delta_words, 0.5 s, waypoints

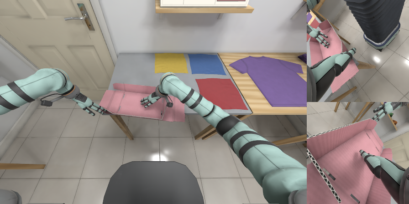R 16 510 313, 24 97 7, -96 22 16, 25, tips 47 87 63, 23 121 81, 4 129 85. L -348 468 256, -42 91 2, -91 -42 5, 25, tips 47 -87 62, 23 -120 81, 4 -130 85. Base. Head 0 45. Camera 1280, 0 84 54, 100 0 0

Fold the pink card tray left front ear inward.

R right 2 down 6 near 1 tipnear 1 tipright 2 close 15t500500500i500500500m505489511 L right 27 up 11 away 36 cw 3 close 1t500500501i500500501m500502500 B500500500
